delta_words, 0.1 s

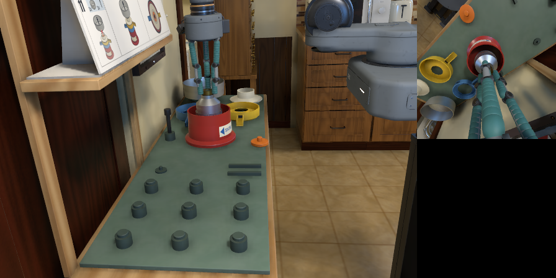R -18 271 1043, 1 100 0, -5 1 -100, 30. Camera 434, -2 38 93, 100 6 0

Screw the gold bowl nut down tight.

R away 1 open 15
